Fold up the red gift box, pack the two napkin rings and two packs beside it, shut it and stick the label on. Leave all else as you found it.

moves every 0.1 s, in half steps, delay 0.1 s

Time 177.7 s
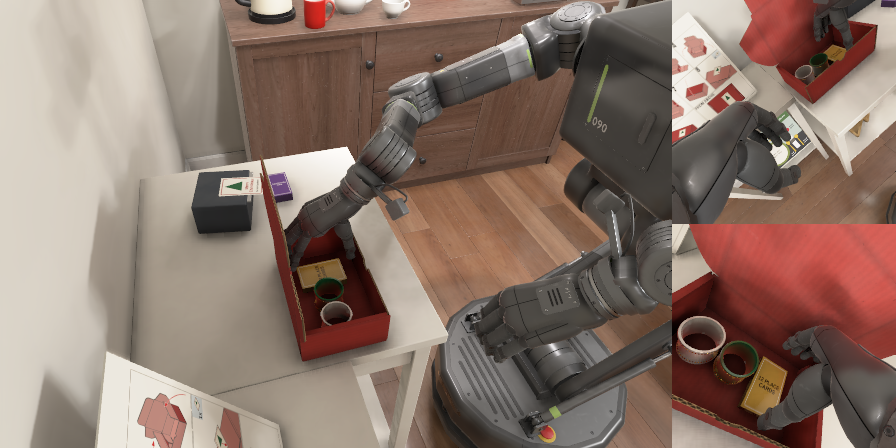C542 R492642392493600498404493473094t515493624i521601625m504601625r487601622l473599605e541610476 L557626341500598517600500501034t515478625i521428626m504428626r488428622l473426609e644605293

R529460552503476501500
R534492577504464503500i500501500r500501500l499502499
R533506584504460503500
R530506570505460504500t500499500m500501500
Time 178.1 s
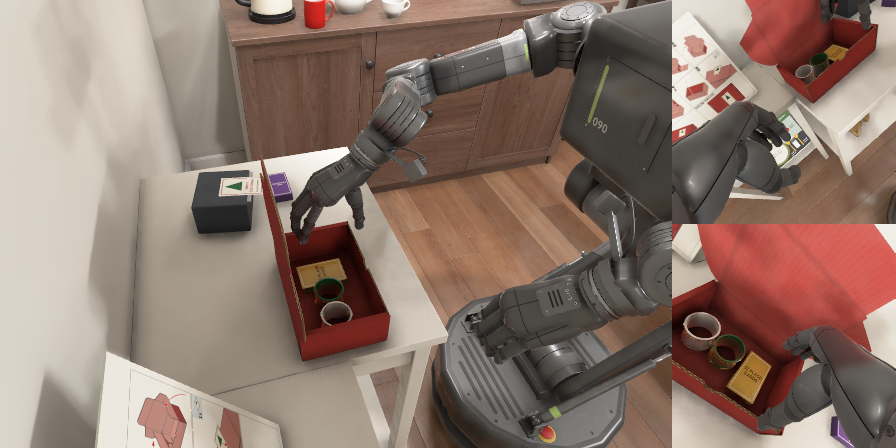C542 R498633403492600499410492457094t515493624i521602625m504601625r487602622l473599605e541607492 L557626341500598517600500501034t515478625i521428626m504428626r488428622l473426609e644605293

R522504552505458504500l500502499
R514504533505458504500m500501500
R508502523505458504500l500502499
R505504518505458504500m500501500r500501500
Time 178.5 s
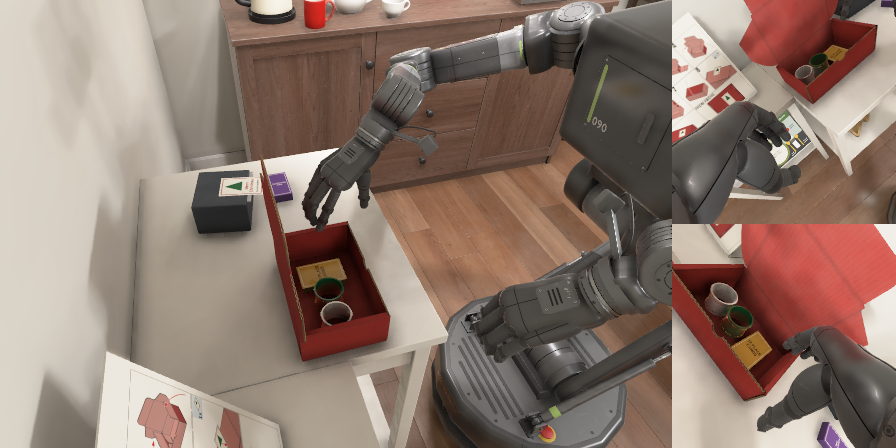C542 R501634412489599499426491433096t515491624i521602625m504602625r487602622l472601604e544606504 L557626341500598517600500501034t515478625i521428626m504428626r488428622l473426609e644605293

R504502516504458503500
R497502523505460504500t500499500i500501500
R486502536505460504500l500501500
R469506552505458504500m500501500r500501500
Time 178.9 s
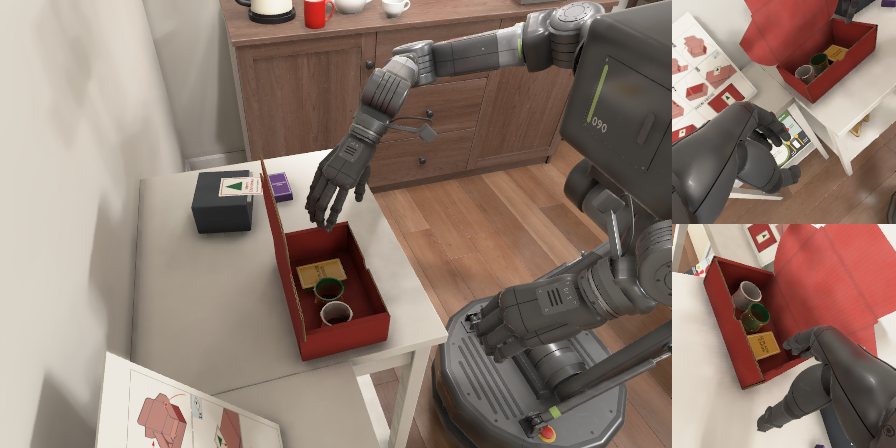C542 R501635415487599499445492417096t515491624i521602625m504603625r487603622l472602604e545605509 L557626341500598517600500501034t515478625i521428626m504428626r488428622l473426609e644605293

R455508567505458504500
R447508573505458504500t500499500i500501500
R443508575505458504500
R443508575505458504500m500501500r500501500l499502499
